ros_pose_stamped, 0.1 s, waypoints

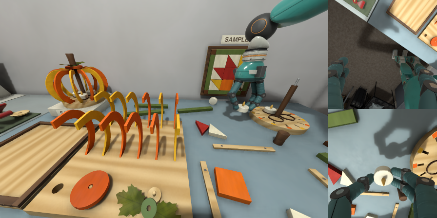R 388 -447 56, -15 6 -99, -37 -93 0, 29, tips 0 -23 146, 12 24 147, -12 23 146. L 299 371 316, 0 0 -100, 0 -100 0, 126, tips 0 75 145, 12 -74 147, -12 -74 147. Base. Head -25 29. Camera 190 -39 235, 79 -37 -48, -43 -90 0
right_pose: {position: {x: 0.3882, y: -0.4466, z: 0.0558}, orientation: {x: -0.979, y: 0.189, z: 0.080, w: 0.014}}
right_gripper: {position: 0.0291}
right_thumb: {thumb_x: 0.0000, thumb_y: -0.0228, thumb_z: 0.1456}
right_index: {index_x: 0.0115, index_y: 0.0240, index_z: 0.1465}
right_middle: {middle_x: -0.0115, middle_y: 0.0229, middle_z: 0.1461}
left_pose: {position: {x: 0.2992, y: 0.3707, z: 0.3161}, orientation: {x: 1.000, y: 0.001, z: 0.002, w: 0.001}}
left_gripper: {position: 0.1261}
left_thumb: {thumb_x: 0.0000, thumb_y: 0.0751, thumb_z: 0.1454}
left_index: {index_x: 0.0115, index_y: -0.0740, index_z: 0.1466}
left_middle: {middle_x: -0.0115, middle_y: -0.0740, middle_z: 0.1466}
base: {forward: 0.0000, left: 0.0000, turn_left: 0.000}
head: {pan: -0.441, tilt: 0.499}

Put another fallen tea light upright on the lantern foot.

right_pose: {position: {x: 0.3734, y: -0.4684, z: 0.0641}, orientation: {x: -0.996, y: -0.037, z: 0.082, w: -0.006}}
right_gripper: {position: 0.0152}
right_thumb: {thumb_x: 0.0000, thumb_y: -0.0122, thumb_z: 0.1424}
right_index: {index_x: 0.0115, index_y: 0.0149, index_z: 0.1447}
right_middle: {middle_x: -0.0115, middle_y: 0.0148, middle_z: 0.1435}
left_pose: {position: {x: 0.2994, y: 0.3703, z: 0.3167}, orientation: {x: 1.000, y: 0.001, z: 0.000, w: 0.001}}
base: {forward: -0.0001, left: -0.0001, turn_left: 0.000}
head: {pan: -0.447, tilt: 0.499}
